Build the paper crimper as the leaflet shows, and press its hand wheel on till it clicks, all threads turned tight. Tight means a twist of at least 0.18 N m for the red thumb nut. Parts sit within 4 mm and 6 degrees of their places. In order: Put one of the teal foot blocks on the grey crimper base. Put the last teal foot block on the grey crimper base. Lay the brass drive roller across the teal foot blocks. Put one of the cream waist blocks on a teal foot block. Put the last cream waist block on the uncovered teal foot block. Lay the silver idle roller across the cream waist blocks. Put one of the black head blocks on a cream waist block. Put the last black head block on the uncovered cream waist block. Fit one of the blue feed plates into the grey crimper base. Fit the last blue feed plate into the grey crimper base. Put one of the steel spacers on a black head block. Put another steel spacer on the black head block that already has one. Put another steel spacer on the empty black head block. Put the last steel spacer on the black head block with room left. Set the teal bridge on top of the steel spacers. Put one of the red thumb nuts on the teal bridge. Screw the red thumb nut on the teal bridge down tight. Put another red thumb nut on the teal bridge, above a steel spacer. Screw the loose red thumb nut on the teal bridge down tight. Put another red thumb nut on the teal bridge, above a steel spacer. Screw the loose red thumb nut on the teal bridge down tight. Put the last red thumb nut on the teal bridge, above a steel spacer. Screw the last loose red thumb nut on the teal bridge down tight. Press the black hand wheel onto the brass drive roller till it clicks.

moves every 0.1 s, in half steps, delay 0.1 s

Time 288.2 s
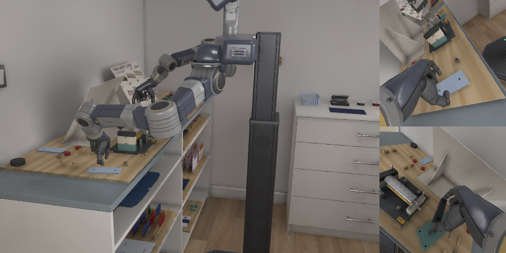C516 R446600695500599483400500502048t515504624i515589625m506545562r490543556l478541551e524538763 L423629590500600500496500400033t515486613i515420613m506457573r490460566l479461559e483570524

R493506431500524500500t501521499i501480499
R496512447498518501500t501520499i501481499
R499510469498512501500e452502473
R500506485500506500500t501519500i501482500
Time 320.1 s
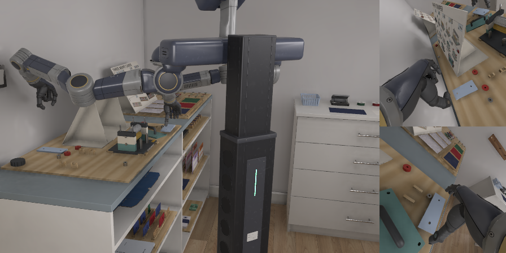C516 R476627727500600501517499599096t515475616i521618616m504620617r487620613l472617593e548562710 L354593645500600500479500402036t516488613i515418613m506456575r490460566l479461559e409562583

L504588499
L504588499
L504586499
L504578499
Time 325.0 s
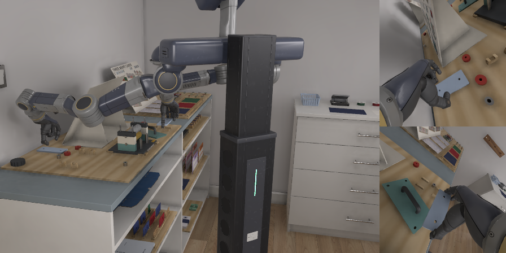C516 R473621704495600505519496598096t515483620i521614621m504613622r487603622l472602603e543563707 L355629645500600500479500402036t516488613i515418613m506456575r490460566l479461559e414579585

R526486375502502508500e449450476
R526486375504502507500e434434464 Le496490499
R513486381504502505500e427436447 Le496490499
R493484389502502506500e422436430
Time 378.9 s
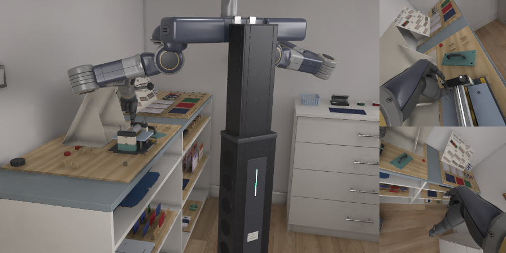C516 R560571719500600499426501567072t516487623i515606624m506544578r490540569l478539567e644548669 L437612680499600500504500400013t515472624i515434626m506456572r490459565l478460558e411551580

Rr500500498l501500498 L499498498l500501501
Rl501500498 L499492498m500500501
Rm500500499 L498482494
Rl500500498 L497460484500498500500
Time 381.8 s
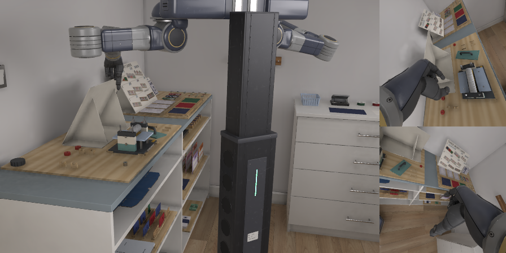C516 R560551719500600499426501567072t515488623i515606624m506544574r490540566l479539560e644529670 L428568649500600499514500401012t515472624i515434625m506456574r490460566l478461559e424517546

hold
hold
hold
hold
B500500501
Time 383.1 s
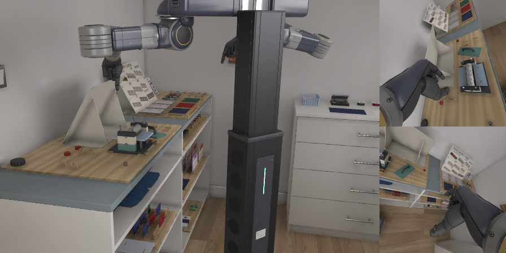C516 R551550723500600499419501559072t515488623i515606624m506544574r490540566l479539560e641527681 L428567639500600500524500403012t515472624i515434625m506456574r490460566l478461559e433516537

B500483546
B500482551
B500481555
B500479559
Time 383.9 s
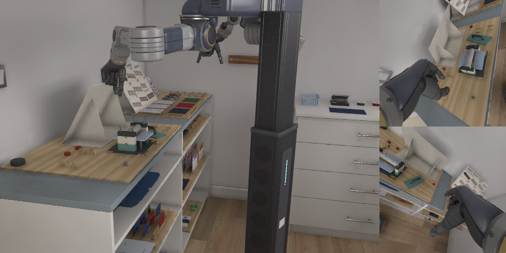C516 R525550730500600499405501530072t515488623i515606624m506544574r490540566l479539560e622527719 L434567612500600500553500415012t515472624i515434626m506456574r490460566l478461559e473516516

B500473575
B501472578
B501472580
B501472581
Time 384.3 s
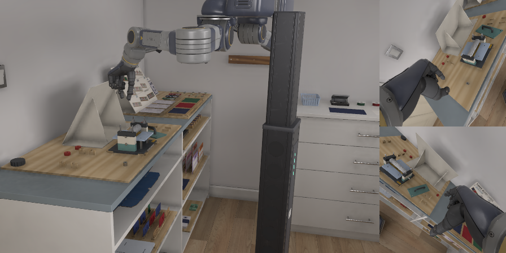C516 R503550729501600499400501505072t515488623i515606624m506544574r490540566l479539560e602527741 L445567591500600500573500432012t515472624i515434626m506456574r490460566l478461559e504516509

B500471583
B500470584
B501470584
B501470585
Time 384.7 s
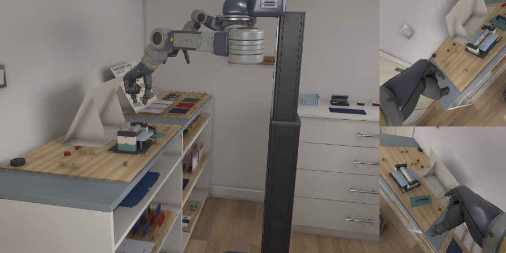C516 R482550722501600500402501479072t515488623i515606624m506544574r490540566l479539560e575527759 L461567574500600500588500453012t515472624i515434625m506456574r490460566l478461559e538516510

B501470585
L500500500 B501470584
B501471583
B500471583
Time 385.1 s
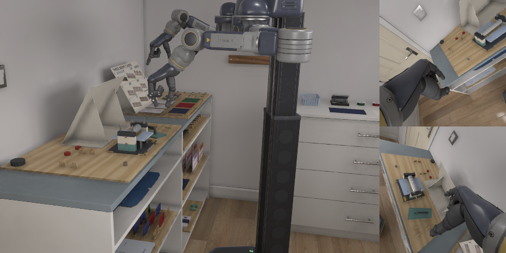C516 R465550712501600500409501458072t515488623i515606624m506544574r490540566l479539560e543527771 L478567564500600500597500474012t515472624i515434626m506456574r490460566l478461559e572516520

B500471582
B501472580
B501473577
B500473575
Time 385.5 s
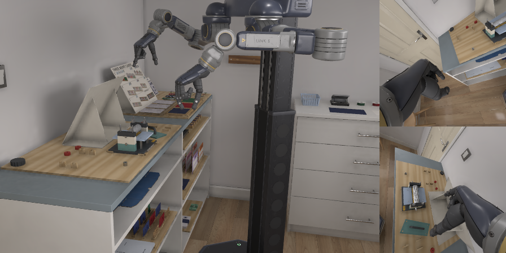C516 R448550695501600500425501434072t515488623i515606624m506544574r490540566l479539560e511527773 L503567556500600500600500502012t515472624i515434626m506456574r490460566l478461559e602516537

B500474573
B500476570
B500477566
B500478562
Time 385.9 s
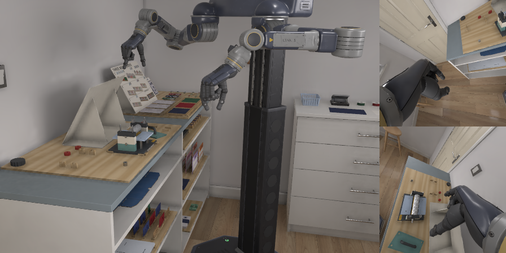C516 R440551680501600500439501421072t515488623i515606624m506544574r490540566l479539560e483527768 L520567554500600500598500522012t515472624i515434625m506456574r490460566l478461559e624516559

B500479559
B500481555
B500482550
B500484546
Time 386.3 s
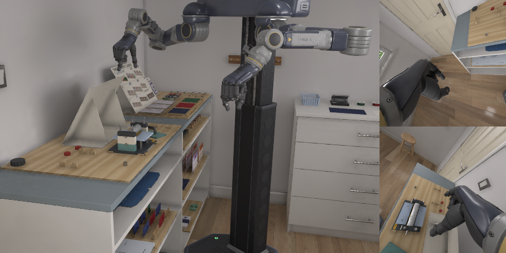C516 R434551664501600500456501410072t515488623i515606624m506544574r490540566l479539560e461527760 L538567557500600500591500541012t515472624i515434626m506456574r490460566l478461559e638516579

B500485541
B500487536
B500489531
B500491527
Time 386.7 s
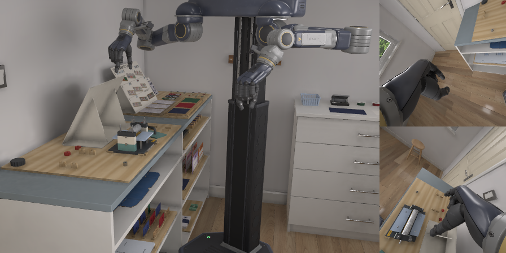C516 R432551655501600500466501406072t515488623i515606624m506544574r490540566l479539560e446527751 L547567559500600500586500551012t515472624i515434626m506456574r490460566l478461559e645516595

B499492521
B499494516
B500497510
B500499505
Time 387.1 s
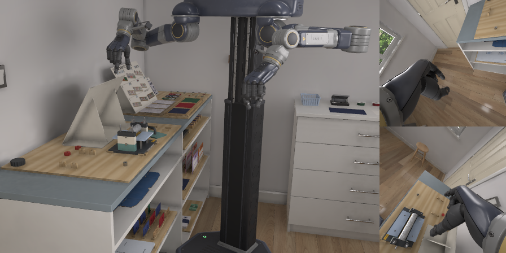C516 R432551649501600500473501404072t515488623i515606624m506544574r490540566l479539560e439527747 L554567562501600500582500557012t515472624i515434625m506456574r490460566l478461559e648516604

hold
hold
hold
hold
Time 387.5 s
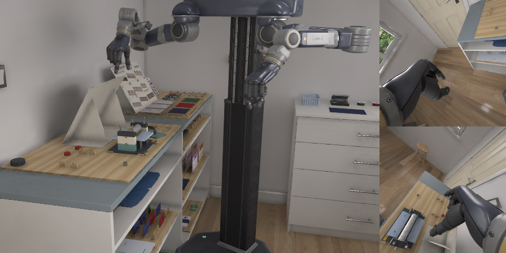C516 R432551648501600501474501404072t515488623i515606624m506544574r490540566l479539560e439527746 L554567562501600500582500557012t515472624i515434626m506456574r490460566l478461559e648516605

R488502510500508500500t500505501i500499500
R472504519500516500500t500515502i500491502
R445508532499530498500t500516501i500488501
R422512545499544498500t500513500i500485501e524504524
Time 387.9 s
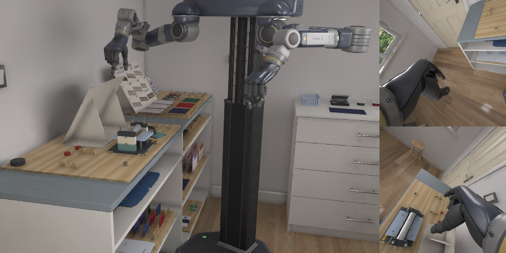C516 R428551650501600500465501406059t516497625i515600625m506544574r490540566l479539560e440528747 L554567562501600500582500557012t515472624i515434626m506456574r490460566l478461559e649516605

R406516554499554498500t500510500i500488500e525502526
R397516559499558498500t500513500i500488500e521500521
R393516560497560499500t500516500i500488500e514500512
R395518560499560498500i500488500e507500508
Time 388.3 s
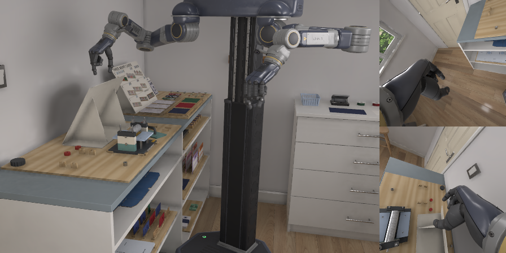C516 R406555662503600499430501428035t516513625i515583625m506544574r490540566l479539560e445529752 L554567562501600500582500557012t515472624i515434625m506456574r490460566l478461559e649516605

R396518562499560498500t500509500i500488500e497498499
R399520561500562500500t500501500i500494500e491498492
R410532561500564500500t500503499i500495499m500500499r500500499l500500499e491504490
R426546565498566501500t500501500i500497500m500500501e495514489
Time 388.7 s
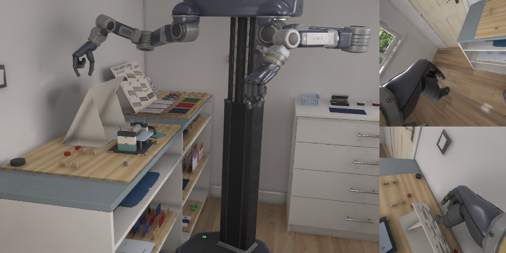C516 R386559674504600497408503462019t515523625i515571625m506544574r490540566l479539560e445529752 L554567562501600500582500557012t515472624i515434626m506456574r490460566l478461559e648516605

R447562567498572501500t500504500i500496500m500500501e502526493
R462576566496574501500m500500501e503536489
R470584566496576501500t500505499i500496499m500500499e505542488
R473586567498578501500t500511497i501489497m500500497r500501498l501501498e500544479
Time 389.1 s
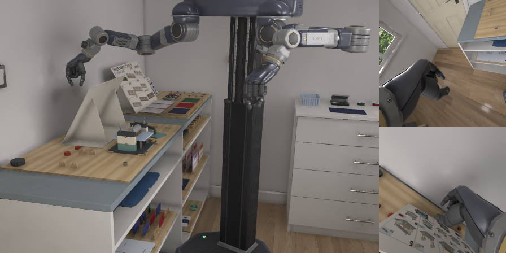C516 R372575690502600492402503521014t516526624i516567625m506543575r490540565l478539559e445534751 L554567562501600500582500557012t515472624i515434625m506456574r490460566l478461559e649516605

R473586567498578501500t500503499i500497499m500500499r500500501l501500500e496544472
R473588567498576501500t500506499i500494499m500500499r500500499l500500499e492542467
R475588567498574501500t500494502i499506502m500500502r500500502l500500501e488538462
R475584567499570503500t500501500i500499500m500500501r500501500e486532460
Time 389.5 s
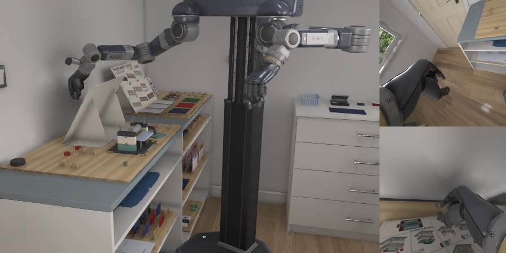C516 R366591703497599490425505566005t516532623i516561624m506543573r490540565l479539559e445543745 L554567562501600500582500557012t515472624i515434626m506456574r490460566l478461559e648516605

R478578565499556503500t499495501i499505501r500500501l500500501e490526468
R482570562498538501500m500500501
R484560555500520500500
R487548546500508500500
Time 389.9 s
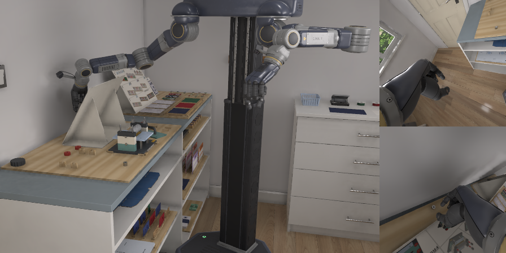C516 R360611719493599491461506592010t515529624i515565625m506543574r490540566l478539559e443549738 L554567562501600500582500557012t515472624i515434625m506456574r490460566l478461559e649516605

R493530531
R497514518
R500504508
hold
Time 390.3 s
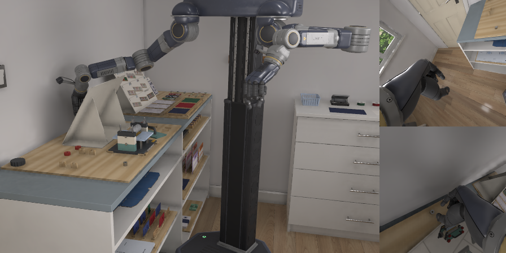C516 R358617725493599491462506592011t515528624i515566625m506543575r490540566l478539559e443551737 L554567562501600500582500557012t515472624i515434625m506456574r490460566l478461559e649516605

R503500501
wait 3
R502498499
hold
R502496499
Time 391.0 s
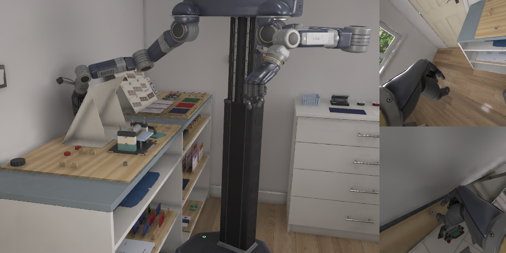C516 R358617725493599491462506592011t515528624i515566625m506543575r490540566l478539559e443551737 L554567562501600500582500557012t515472624i515434625m506456574r490460566l478461559e649516605

hold
R503498501
hold
Re494486506
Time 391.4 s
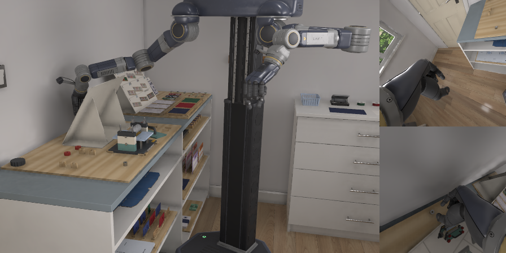C516 R358617725493599491462506592011t515528624i515566625m506543575r490540566l478539559e443551737 L554567562501600500582500557012t515472624i515434626m506456574r490460566l478461559e649516605

R502498499e485464513
Re479450513
Re478446511
Re476446505
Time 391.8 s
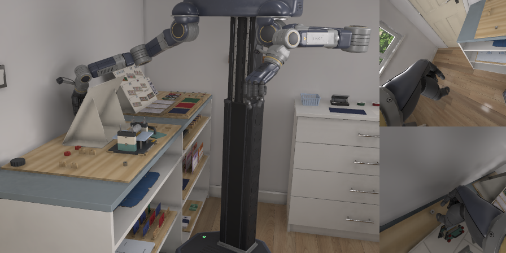C516 R358617725492599491462505592011t515528624i515566625m506543575r490540566l478539559e441545739 L554567562501600500582500557012t515472624i515434625m506456574r490460566l478461559e649516605

Re475448499
Re475446495
Re477446493
R503498501e474446485
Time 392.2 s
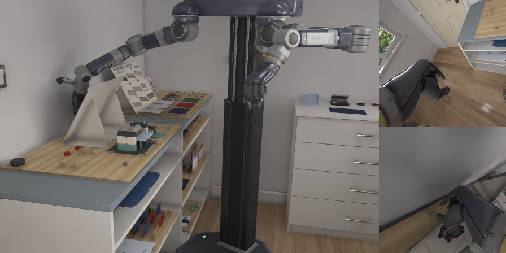C516 R358617724492599491462505592011t515528624i515566625m506543575r490540566l478539559e435533739 L554567562501600500582500557012t515472624i515434626m506456574r490460566l478461559e649516605

Re475446479
Re478452477
Re476454470
R503498501e477458467
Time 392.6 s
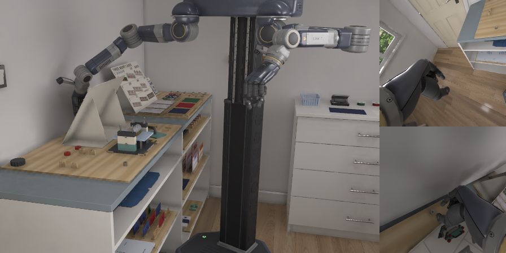C516 R358617725492599491462506592011t515528624i515566625m506543575r490540566l478539559e430522736 L554567562501600500582500557012t515472624i515434625m506456574r490460566l478461559e649516605

Re486468475
hold
hold
hold
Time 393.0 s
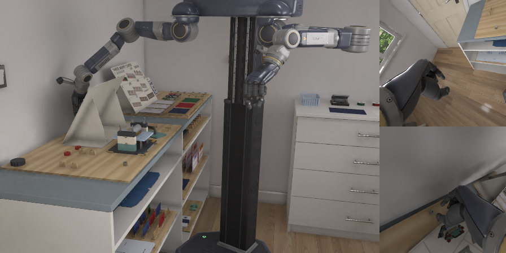C516 R358617725492599491462506592011t515528624i515566625m506543575r490540566l478539559e427515731 L554567562501600500582500557012t515472624i515434626m506456574r490460566l478461559e649516605

R501510502e504522505
R498526501e506540505
R496546501e506560498
R496558501503500501500e508572491
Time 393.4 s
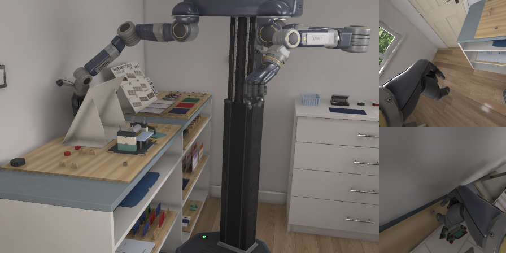C516 R358620725493599491462506592011t515528624i515566625m506543575r490540566l478539559e428519731 L554567562501600500582500557012t515472624i515434625m506456574r490460566l478461559e649516605

R499558503e509568487
R499550503t500504500i500497500e510558486
R501532502t500505500i500496500
R503516501
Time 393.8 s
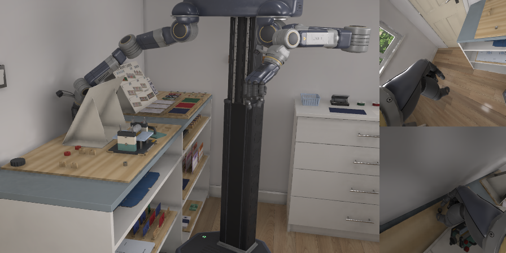C516 R357633725493599492462505592009t515530624i515565625m506543575r490540566l478539559e430534729 L554567562501600500582500557012t515472624i515434625m506456574r490460566l478461559e649516605

Rt500504500i500496500
R502500499t500499500i500499500
Rt501504499i501495499m500500499r500500499l501500499
Rt501508497i501492497m500500497r500500497l501500497
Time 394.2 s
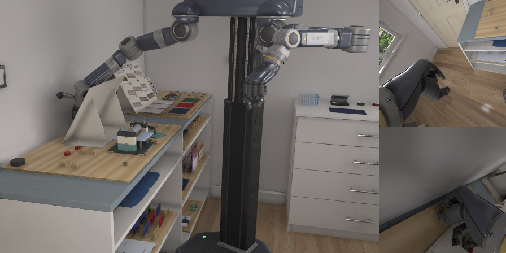C516 R357634725492599492462505592005t515532624i515562625m506543575r490540566l478539559e430536728 L554567562501600500582500557012t515472624i515434625m506456574r490460566l478461559e649516605

Rt501511497i502490497
Rm500500497r500500497
Rm500500497r500500497l501500498
Ri501491497m500500497l501501498
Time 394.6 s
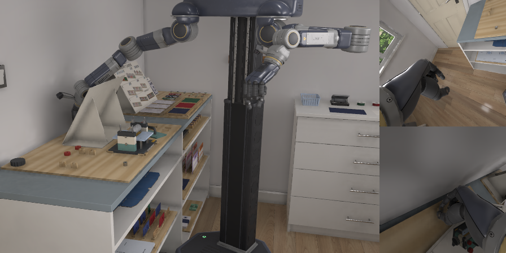C516 R357635725492599492462505592002t515535624i516560625m506544571r490540562l479539556e430536728 L554567562501600500582500557012t515472624i515434625m506456574r490460566l478461559e649516605

Rm500500497r500500497l500501498
Rm500500497r500500497l500500498
hold
Rm500500497r500501498l500501498
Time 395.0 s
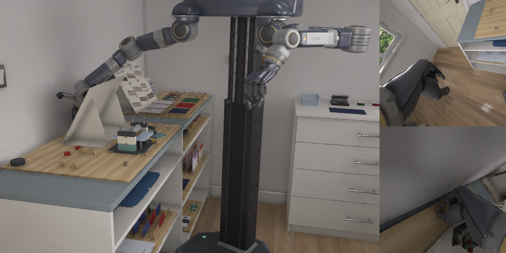C516 R357634725492599492462505592002t515535624i516560625m507544567r490540559l479540554e430536728 L554567562501600500582500557012t515472624i515434625m506456574r490460566l478461559e649516605

R504492499
R505480496m500500497r499501498
R510460491
R515442481m500501498r500501499l500501499
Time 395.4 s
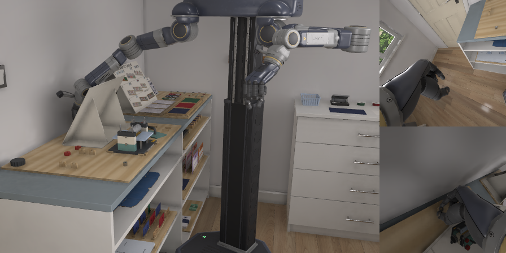C516 R357632724492599492462505592002t515535624i516560625m507544564r490541557l479541552e430535729 L554567562501600500582500557012t515472624i515434625m506456574r490460566l478461559e649516605

R522426470e499442525
R528416462e498436521
R532410454500498500500r499501499e502432518
R537408451499496498500e502432514
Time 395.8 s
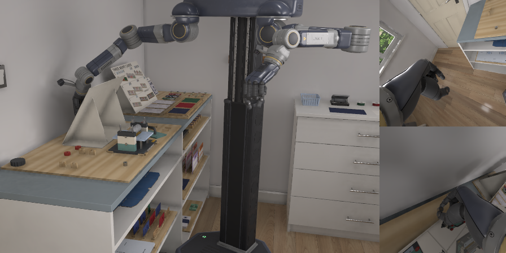C516 R362615717492599492462504592002t515535624i516560625m507545563r490542556l478542551e430523734 L554567562501600500582500557012t515472624i515434626m506456574r490460566l478461559e649516605

R545408444499494498500
R552408438497490499500
R555406435498488501500e508438504
R559404434500488500500e508434498
